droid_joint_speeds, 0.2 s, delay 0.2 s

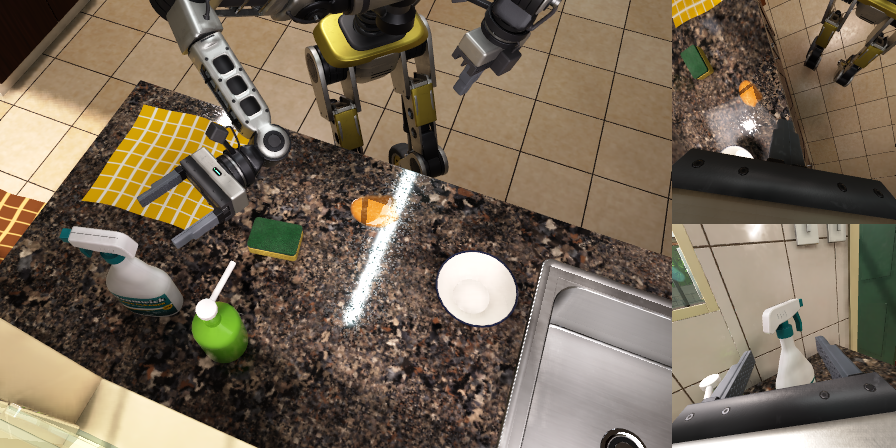R joints -23 124 2 104 -155 87 -62, 454 -617 216, 32 -95 1, -95 -32 1, 85. L joints 129 -3 -102 54 142 -95 74, 422 -84 253, -12 -22 -97, -26 95 -18, 0. Torso joints 345. Camera 921 -533 947, -43 19 -88, 39 92 1

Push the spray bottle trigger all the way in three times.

[-0.21, -0.03, 0.02, -0.53, -0.05, -0.44, -0.03, 0.23, 0.00, 0.00, 0.00, 0.00, 0.00, 0.00, 0.00, 1.00, 0.000]
